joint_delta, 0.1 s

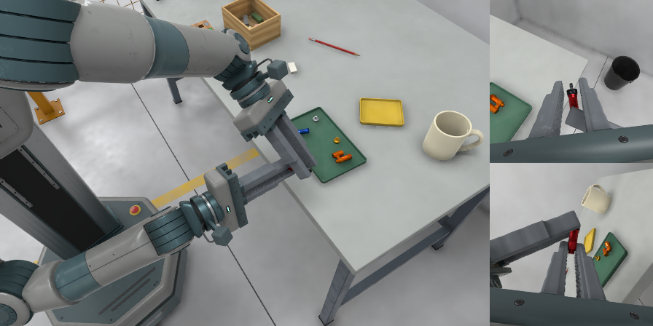R joints 43 -16 -57 75 -116 29 42, 559 447 152, 16 98 -9, 26 -13 -96, 12. L joints 119 -12 125 130 -49 -68 73, 592 465 168, 69 9 -72, 34 -92 21, 24. Torso joints 706. Camera 845 144 771, -47 33 -82, 67 74 -8

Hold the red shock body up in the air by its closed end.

R500500500500500500500488 L504499498506498498498506
